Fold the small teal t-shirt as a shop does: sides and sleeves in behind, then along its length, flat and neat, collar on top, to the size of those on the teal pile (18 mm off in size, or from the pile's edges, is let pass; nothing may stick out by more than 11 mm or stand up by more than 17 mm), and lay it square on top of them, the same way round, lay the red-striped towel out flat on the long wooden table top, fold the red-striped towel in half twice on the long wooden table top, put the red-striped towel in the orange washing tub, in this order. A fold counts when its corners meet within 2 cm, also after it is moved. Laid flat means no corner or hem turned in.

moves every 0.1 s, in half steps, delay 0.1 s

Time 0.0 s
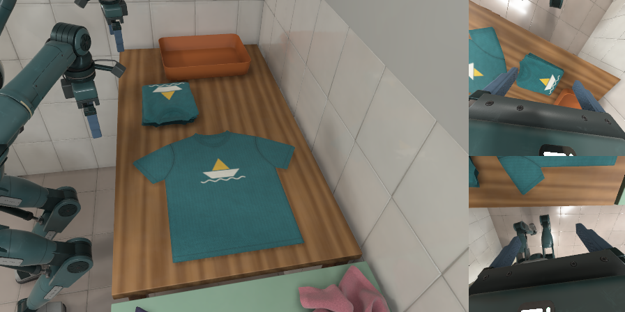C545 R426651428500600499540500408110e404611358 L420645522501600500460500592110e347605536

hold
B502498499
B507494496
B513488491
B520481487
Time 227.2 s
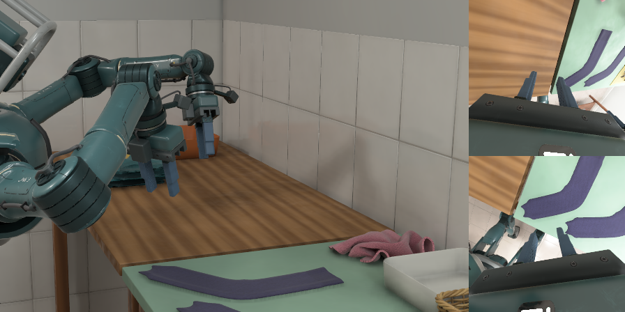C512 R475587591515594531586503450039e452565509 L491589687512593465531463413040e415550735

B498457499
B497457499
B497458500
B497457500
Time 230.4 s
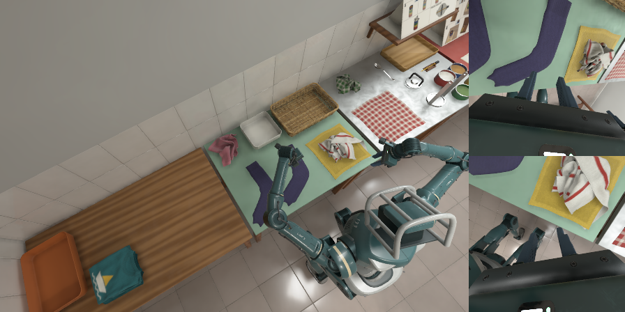C564 R651801377468594511539503592039e736779364 L554803381533593517583463541040e516765299

B498473500
B498473499
B499474500
B499475500
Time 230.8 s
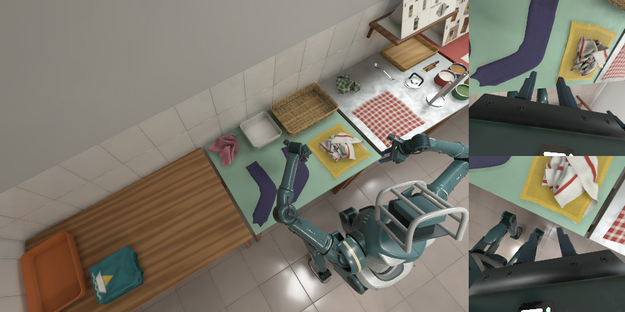C564 R662801381468594511539503592039e746779368 L565803385533593517583463541040e527765304

B499476500
B498477499
B498478500
B498479500
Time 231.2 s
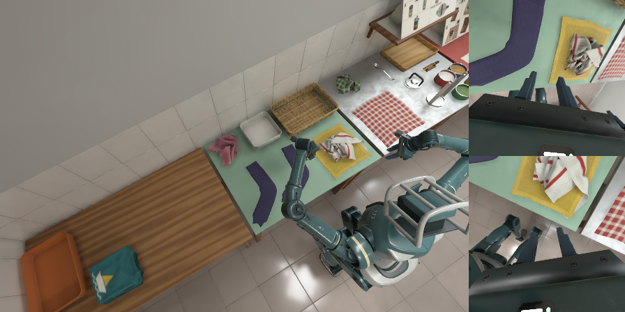C564 R671801385468594511540503592039e756779372 L574803389533593517583463541040e537765308

B499480500
B499481500
B499482500
B499483500
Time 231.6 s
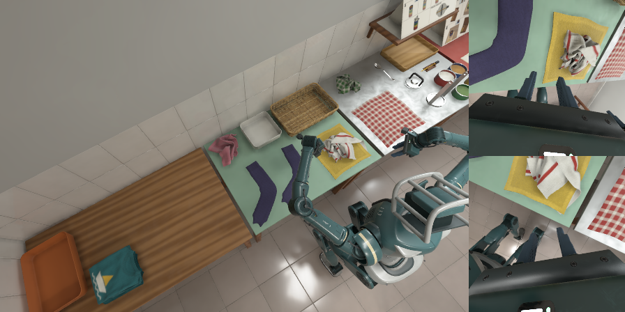C564 R679801389468594511539503592039e764779376 L582803393533593517583463541040e545765311

B499484499
B499485499
B499486500
B499487500
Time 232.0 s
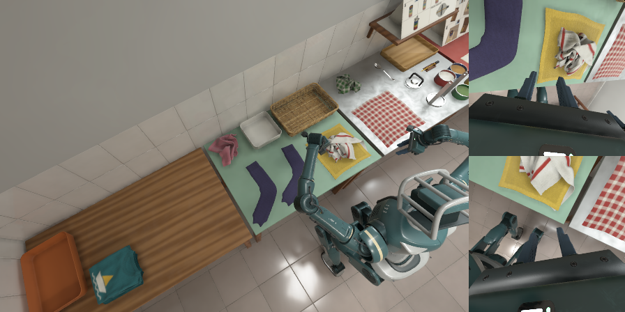C564 R685801391468594511540503592039e770779378 L588803396533593517583463541040e551765314

B499488500
B499489500
B500490500
B500491500
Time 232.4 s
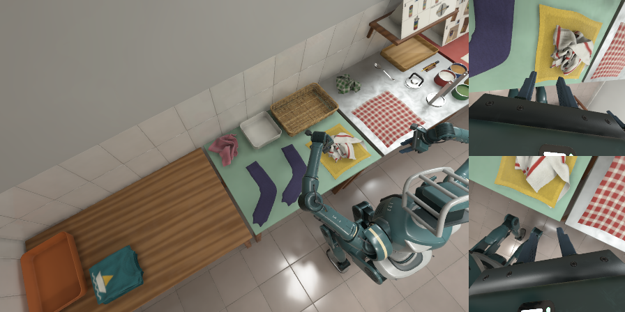C564 R690801393468594511540503592039e775779380 L592803397533593517583463541040e556765316

B500492500
B499494500
B499495500
B500496500
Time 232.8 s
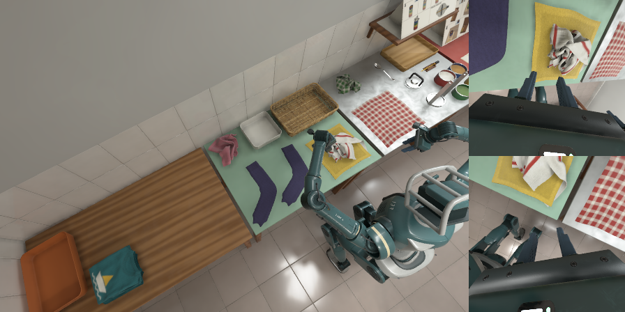C564 R692801394468594511540503592039e778779382 L595803399533593517583463541040e559765318

B500497500
B500498500
hold
hold
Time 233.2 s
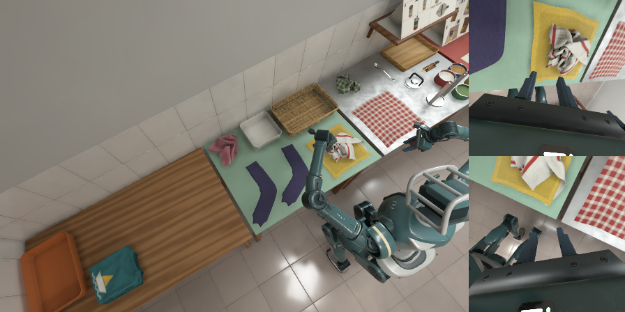C564 R693801395468594511540503592039e779779382 L596803399533593517583463541040e560765318

hold
L502508504502500494500
L505516510507498489500
L505522514509498485500
L507524517509498483500
